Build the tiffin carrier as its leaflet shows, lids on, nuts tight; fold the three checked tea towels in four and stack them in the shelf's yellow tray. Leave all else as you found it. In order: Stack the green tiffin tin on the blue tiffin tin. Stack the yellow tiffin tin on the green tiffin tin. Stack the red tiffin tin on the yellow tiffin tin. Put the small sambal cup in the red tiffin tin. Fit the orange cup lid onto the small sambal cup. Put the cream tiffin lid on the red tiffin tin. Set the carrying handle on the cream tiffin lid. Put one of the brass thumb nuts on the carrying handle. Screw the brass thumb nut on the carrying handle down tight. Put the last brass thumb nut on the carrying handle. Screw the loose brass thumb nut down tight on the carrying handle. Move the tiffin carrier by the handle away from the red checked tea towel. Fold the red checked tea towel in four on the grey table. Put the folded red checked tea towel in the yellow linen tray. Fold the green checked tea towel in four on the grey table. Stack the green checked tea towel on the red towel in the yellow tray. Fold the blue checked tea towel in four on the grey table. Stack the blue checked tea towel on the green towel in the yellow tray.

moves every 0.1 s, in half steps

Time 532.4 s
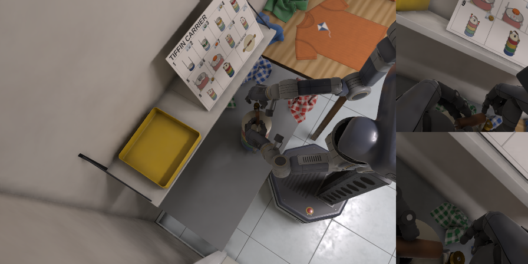C569 R523806391501600500411501545028t515517624i515576625m507545571r490541564l478540557e620779393 L522796366521547586597500476010t516465624i525440625m505440625r490457556l478458551e614770316

R503494500501468501500m500499503r500500502
R503494500501466501500m500500502r500500501
R503494500500466500500l500499501
R503494500500468500500
R503494500500468500500
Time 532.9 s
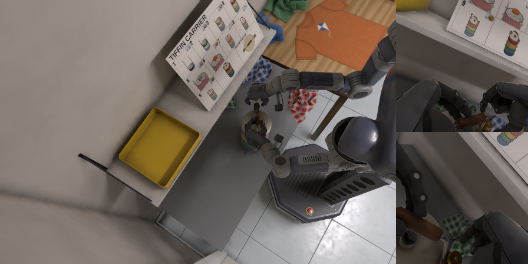C569 R523804391500600500402500518028t515517624i515576625m507544574r490540566l478540559e622780394 L522796366521547586597500476010t516465624i525440625m505440625r490457556l478458551e614770316

R503496500500474500500l501500501
Rl501500501
R501498499
R501498499500500500500
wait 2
Rt500499501i500502501m500500501
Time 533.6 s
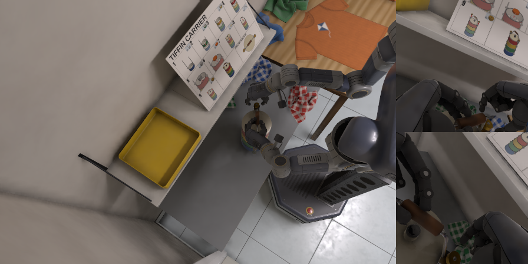C569 R523804391500600500400500503028t515517624i515576625m507544574r490540566l479539560e621780395 L522796366521547586597500476010t516465624i525440625m505440625r490457556l478458551e614770316

Rt500493502i502509502m499500512
Rt500483501i504516501m498511532
Rt501476499i505523499m499541547
Rt501478497i506520497m500555538
Ri505513497m502550518
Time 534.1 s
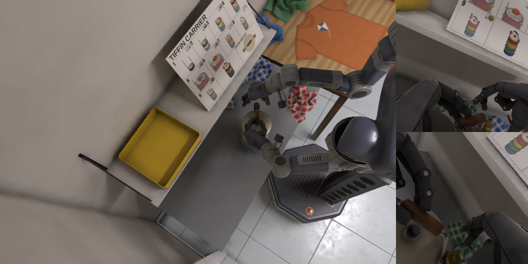C569 R523804391500600500400500503088t515492624i521602625m505587625r490540566l479539560e621780395 L522796366521547586597500476010t516465624i525440625m505440625r490457556l478458551e614770316

Rm501528502
Rm501512499
hold
Rt500509501i501490501m500494500
Rt500517501i500483501m500487500
